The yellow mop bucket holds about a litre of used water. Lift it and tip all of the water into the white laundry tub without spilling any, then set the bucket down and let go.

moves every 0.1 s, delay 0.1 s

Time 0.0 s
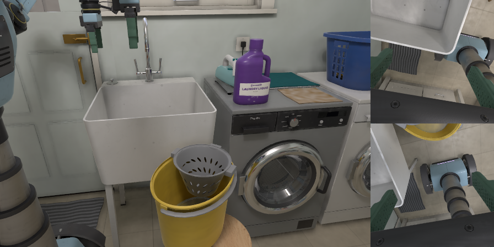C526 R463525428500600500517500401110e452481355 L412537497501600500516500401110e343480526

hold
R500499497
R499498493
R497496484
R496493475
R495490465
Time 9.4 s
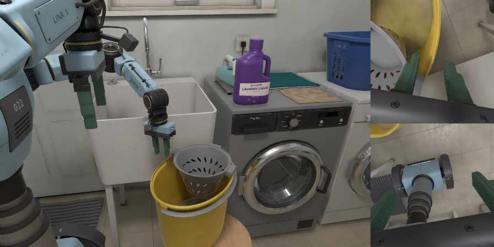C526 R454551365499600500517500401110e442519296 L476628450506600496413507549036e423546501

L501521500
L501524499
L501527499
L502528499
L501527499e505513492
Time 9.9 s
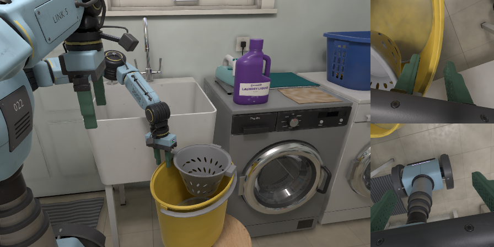C526 R454551365499600500517500401110e442519296 L477641449506600496413507549036e425553499

L501525499
L502518500
L500512500
L500505500
hold
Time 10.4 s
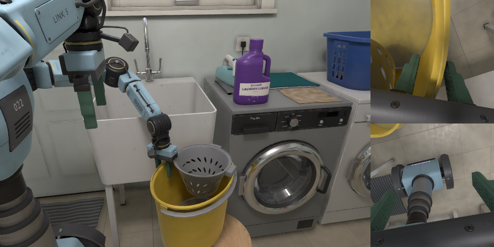C526 R454551365499600500517500401110e442519296 L477652449506600496413507549036e427560496

hold
L500500500
L500502500
L501505500
L501506500
L500505500
L499500500
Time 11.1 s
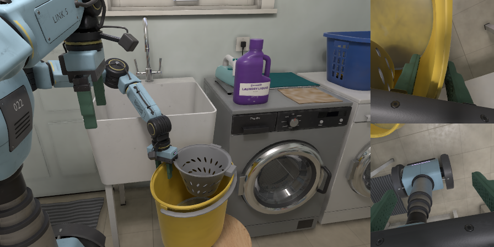C526 R453551365499600500517500401110e442519296 L478653449507600496413508549036e427561496

hold
L500500500
hold
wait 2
L500500500500500500464
hold
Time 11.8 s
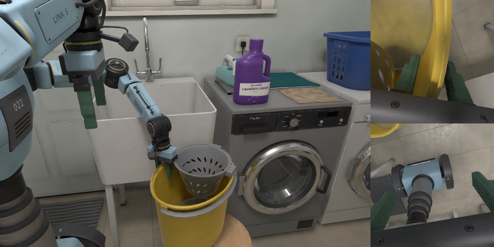C526 R454551365499600500517500401110e442519296 L478653449507600496413508549036e427561496

hold
hold
hold
hold
L499500501501499501500
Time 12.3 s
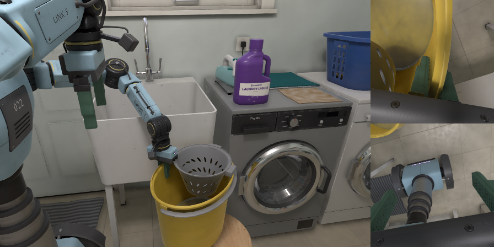C526 R454551365499600500517500401110e442519296 L478653449507600496414508550010e427561496

hold
hold
L501496500501499502500
L502491500502499503500
L504482498503499505500
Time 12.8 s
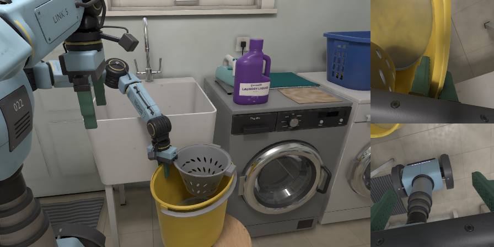C526 R454552365499600500517500401110e442519296 L478653449506600497414507550010e427561495

L506474496505499508500
L508470495507499510500
L509467495508499511500
L509470494509500512500
L509474494509500512500
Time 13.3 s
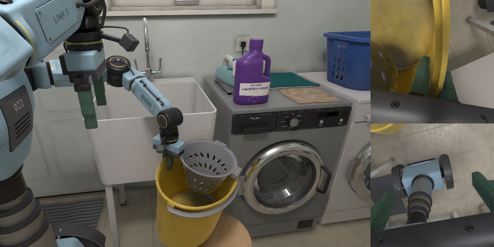C526 R454552365499600500517500401110e442519296 L481640447490599506414488549010e432556486

L509479494508500512500
L510481495508500511500
L509484495508500510500
L508487496507500508500
L507491497506500507500
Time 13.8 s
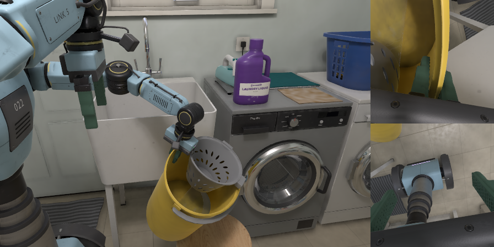C526 R454552365499600500517500401110e442519296 L486630444467592520420461545010e439558464

L504492496505500505500
L495491491504499504500
L487489486503497503500
L480486479502495502500e503481519
Re500500500 L474482475501494501500e502476524
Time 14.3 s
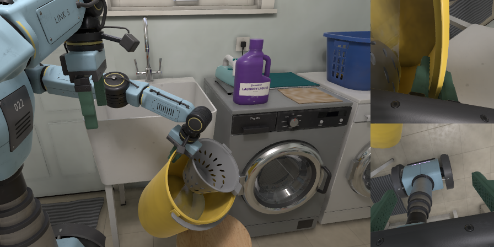C526 R454552366499600500517500401110e442519296 L484627439456586526424448540009e439562449

L474478473500493499500e501477524
L475475474500492498500e501475518
L474480475500491499500e500483517
Re500501500 L474479475500491501500e499486512
L474477474499489501500e499487510
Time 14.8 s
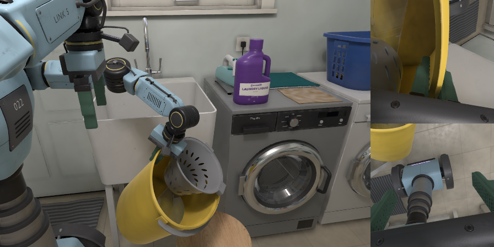C526 R454552365499600500517500401110e442519296 L469619426451584522421446528009e440553459

L474475474500488500500e498484510
L475474475500487499500e498484511
L477473476500486499500e498482509
L478472478500486500500e497482509
L480472479500485500500e497484509
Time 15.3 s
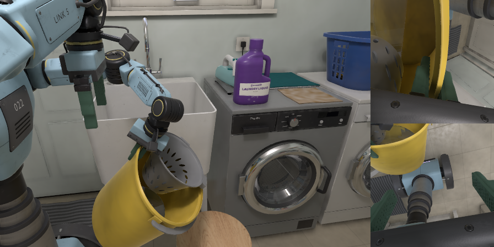C526 R454551366499600500517500401110e442519296 L455608413445583510417444509009e439546464

L483471481500484500500e496483510
L485470483499484500500e496484511
L487470486499484500500e495484513
L489470488500483500500e494481512
L492469491500482500500e493481514
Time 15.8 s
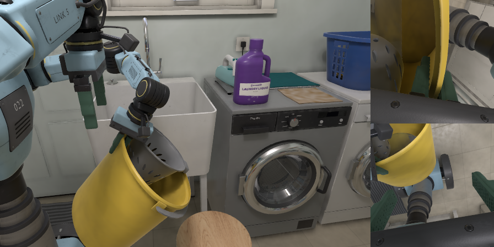C526 R454552365499600500517500401110e442519296 L445596403444582493419443484009e437538470

L493468493500482500500e492482515
L495469496500483500500e490481516
L498469498500483500500e489481516
L500468501500482500500e488481517
L501468503500482500500e487483519
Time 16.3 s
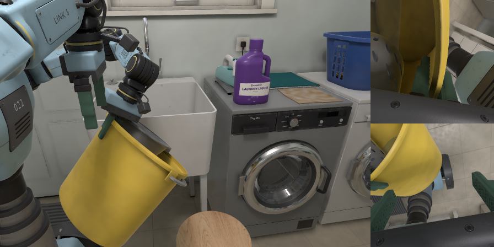C526 R454552365499600500517500401110e442519296 L441581400449582474430443457009e432529479

L502469506500483500500e488492521
L503469508500483500500e487493521
L505469511500482501500e484489521
L506469513499482501500e482486520
L507470514499484500500e483490520
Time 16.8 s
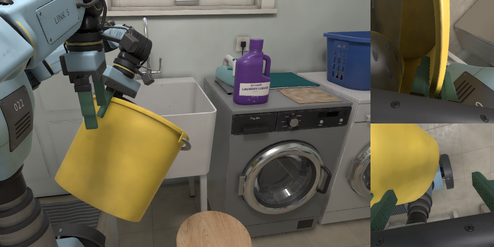C526 R454552365499600500517500401110e442519296 L442568402459581459447442438009e424524491

L507472515499485500500e486497519
L506476514500488500500
L505481513500491500500
L504485509500494500500
L502489505500496500500
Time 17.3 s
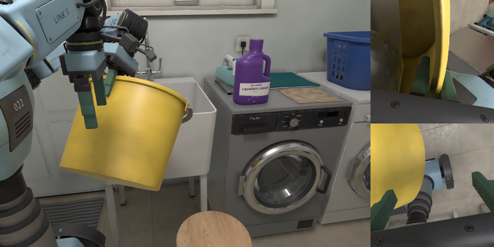C526 R454552365499600500517500401110e442519296 L445555410473580446469440426010e416521500

L501492503
hold
hold
L500496500501500500500
hold
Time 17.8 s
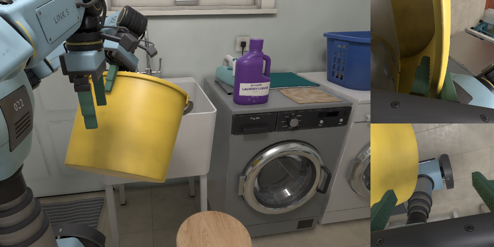C526 R454552365499600500517500401110e442519296 L446553411475579445472439426010e415521502

hold
L500493504501498500500
L502490507501496499500
L504484511500493499500
L506479516499490499500
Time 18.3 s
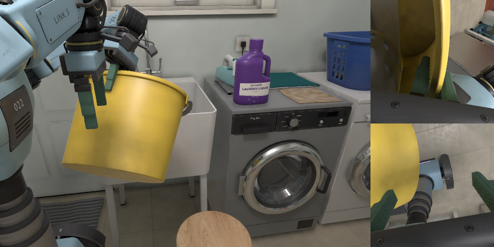C526 R454552365499600500517500401110e442519296 L446552413476580445475440424010e414520502

L508474523499486500500
L509470529499484501500
L510468533499483501500e475494517
L511467536498483500500e473494517
L511467540497483499500e473497517
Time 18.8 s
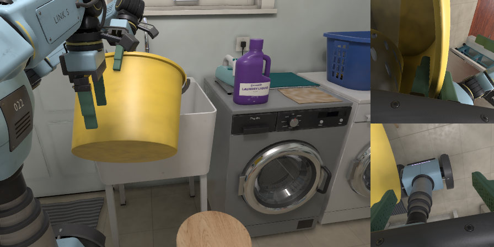C526 R454552365499600500517500401110e442519296 L450540425491578438497437422010e404518510

L510467542497482499500e473499517
L509468544496483500500e473502516
L507469546496484500500e476502513
L507471547495484499500e476505513
L506471547494483498500e477506512
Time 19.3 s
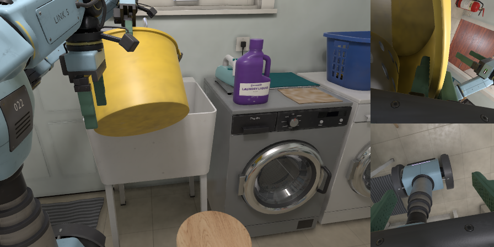C526 R454552366499600500517500401110e442519296 L456524449514572433521431431010e390519519

L506474545494483497500e478507511
L506477541493484496500e480508510
L508481536492484495500e481508509
L509485531492485495500e483509508
L506489525491487494500e483514509
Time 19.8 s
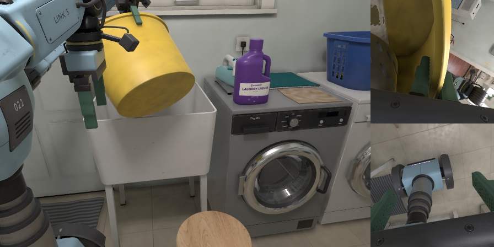C526 R454552366499600500517500401110e442519296 L460513473540563433537422449010e378523525

L501494521490490493500e479520511
L492500521488495491500e473528513
L484505522486498489500e468535513
L480507521486500490500e467535510
L481506519488500491500
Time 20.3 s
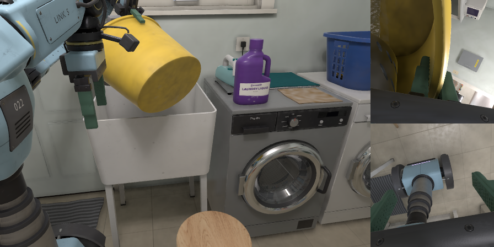C526 R454552366499600500517500401110e442519296 L458514486559542431531409471010e365535531

L485504516490500492500
L487503514491500492500
L488502513491499492500
L488501512491499492500
L488498512490500492500
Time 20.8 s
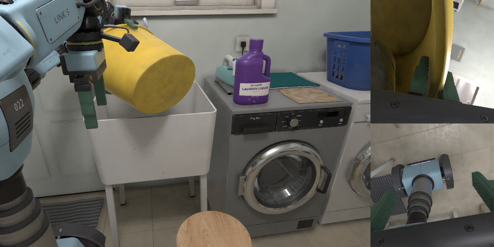C526 R454552366499600500517500401110e442519296 L450520495562526426521404484013e353547533

L489494512490500491500
L488493512490499492500
L487492512490499492500
L487491513489500491500
L487491514489500491500
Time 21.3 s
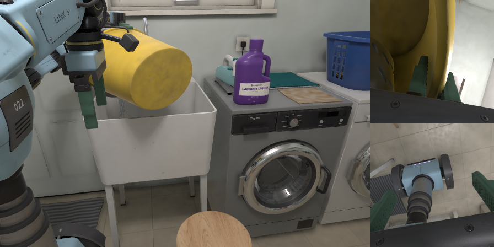C526 R454552366499600500517500401110e442519296 L444520502564510424511401495014e345554532

L486493516488499491500e489517497
L484493517487499491500e493525497
L483493518488500490500e497530496
L484495517488500490500e499530496
L488497513490500492500e500524497
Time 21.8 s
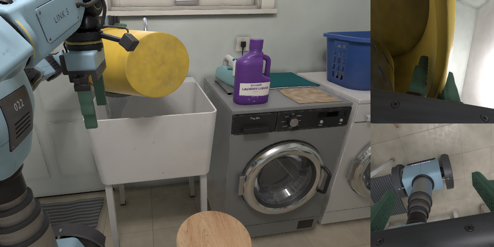C526 R454551366499600500517500401110e442519296 L436519512564490424497401511014e341564530

L492497507492500494500e500515498
L496497502e500509500
Le500503500
hold
hold
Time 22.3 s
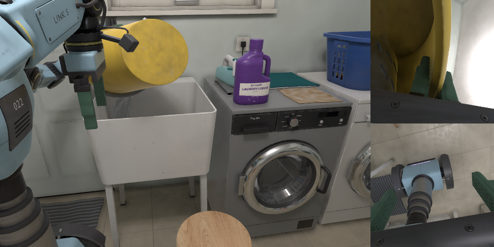C526 R454552365499600500517500401110e442519296 L433519516564480426491402519010e341571529

hold
hold
hold
hold
hold
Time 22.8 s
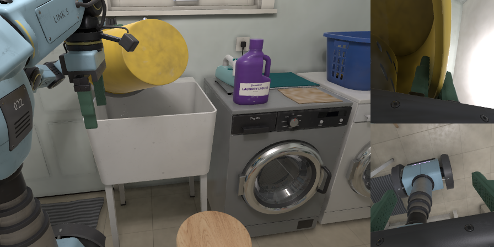C526 R454552366499600500517500401110e442519296 L433519516564480426491402519010e341571529

hold
hold
hold
hold
hold
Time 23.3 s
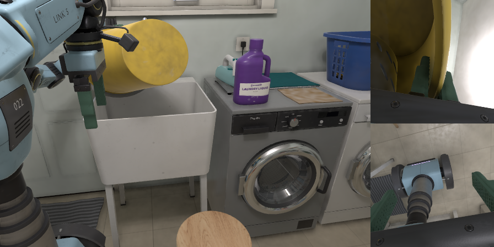C526 R454552366499600500517500401110e442519296 L433519516564480426491402519010e341571529

hold
hold
hold
hold
hold
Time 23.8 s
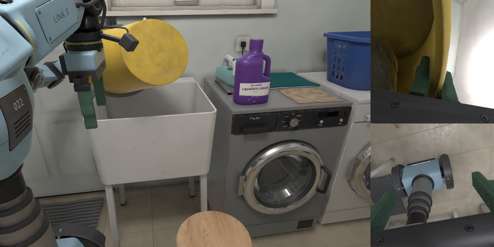C526 R454552366499600500517500401110e442519296 L433519516564480426491402519010e341571529

hold
hold
hold
hold
hold
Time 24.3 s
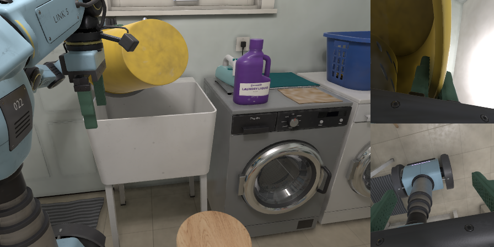C526 R454552366499600500517500401110e442519296 L433519516564480426491402519010e341571529

hold
hold
hold
hold
hold
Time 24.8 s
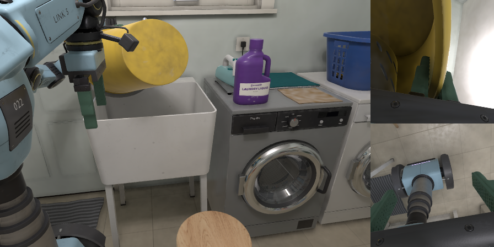C526 R454552366499600500517500401110e442519296 L433519516564480426491402519010e341571529

hold
hold
hold
hold
hold
